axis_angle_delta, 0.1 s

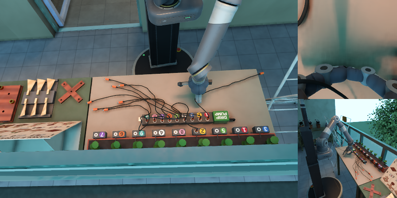R 514 99 18, -3 14 -99, -98 18 5, 0, tips 0 -11 157, 30 95 176, 0 5 159, -30 95 176. Base. Camera 961 -172 1009, -42 0 -91, 13 99 -7

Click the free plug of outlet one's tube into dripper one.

position: -0.1 0.0 -0.1; rotation: 0.73 -0.43 -0.53 0.1; thumb: 0.0 1.5 -1.0; index: 0.0 0.0 0.0; middle: 0.0 -2.5 -1.8; ring: 0.0 0.0 0.0
base: 0.0 0.0 0.0
